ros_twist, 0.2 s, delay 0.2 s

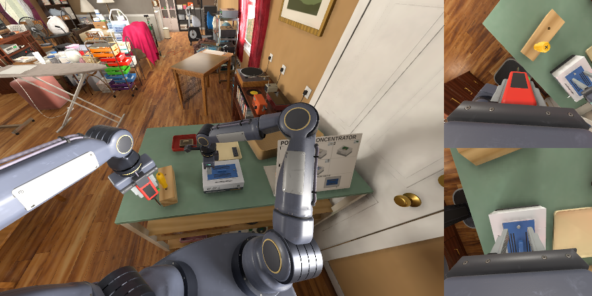R 466 -53 127, 2 2 -100, 99 -14 1, 40. L 331 176 275, 0 0 -100, 57 -82 0, 42. Base. Camera 41 -10 736, 65 -17 -74, -24 -97 0

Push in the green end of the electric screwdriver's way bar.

right_twist: {linear: {x: -0.022, y: 0.003, z: 0.100}, angular: {x: 0.45, y: -0.20, z: -0.45}}
right_gripper: {position: 0.084}
left_twist: {linear: {x: 0.081, y: -0.091, z: -0.007}, angular: {x: -0.13, y: 0.15, z: 0.07}}
left_gripper: {position: 0.028}
cmd_vel: {linear: {x: 0.000, y: 0.000}, angular: {z: 0.00}}
